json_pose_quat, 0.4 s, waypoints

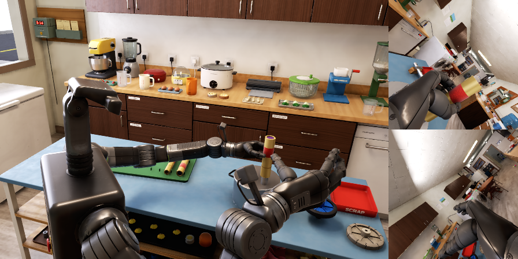R 399 -369 523, 67 73 12, 70 -68 22, 96, tips 15 -12 123, 21 106 124, 4 106 125, -13 107 122, -28 104 102. L 707 64 255, 12 -99 6, -99 -12 -2, 31, tips 15 -25 124, 21 -71 125, 4 -71 125, -13 -71 122, -28 -68 109. Base. Camera -71 -755 821, 44 81 -40, 88 -47 3
{"right": {"position": [0.399, -0.369, 0.523], "rotation": [0.220, -0.574, -0.333, -0.715], "gripper": 0.096, "thumb": [0.015, -0.012, 0.123], "index": [0.021, 0.106, 0.124], "middle": [0.004, 0.106, 0.125], "ring": [-0.013, 0.107, 0.122], "little": [-0.028, 0.104, 0.102]}, "left": {"position": [0.707, 0.064, 0.255], "rotation": [0.477, 0.509, -0.459, 0.550], "gripper": 0.031, "thumb": [0.015, -0.025, 0.124], "index": [0.021, -0.071, 0.125], "middle": [0.004, -0.071, 0.125], "ring": [-0.013, -0.071, 0.122], "little": [-0.028, -0.068, 0.109]}, "base": [0.000, 0.000, 0.000]}

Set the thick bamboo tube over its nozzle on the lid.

{"right": {"position": [0.398, -0.369, 0.523], "rotation": [0.220, -0.573, -0.334, -0.715]}, "left": {"position": [0.707, 0.063, 0.245], "gripper": 0.017, "thumb": [0.015, -0.060, 0.110], "index": [0.021, -0.051, 0.119], "middle": [0.004, -0.060, 0.121], "ring": [-0.012, -0.064, 0.120], "little": [-0.028, -0.067, 0.109]}}
